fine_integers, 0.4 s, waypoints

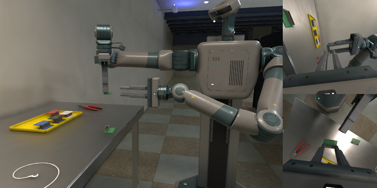R 384 -559 142, -1 0 -100, 90 44 -1, 43. L 384 -467 136, 3 -100 0, 0 0 100, 19. Camera 1214 -126 274, -94 -29 -17, -29 96 0
38438,-55862,14157,-16656,-26597,81,4331,38403,-46728,13634,15725,289,244,1948

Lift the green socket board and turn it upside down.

38623,-51264,15439,-21712,-22645,104,3392,38395,-46728,13637,15727,285,246,1948
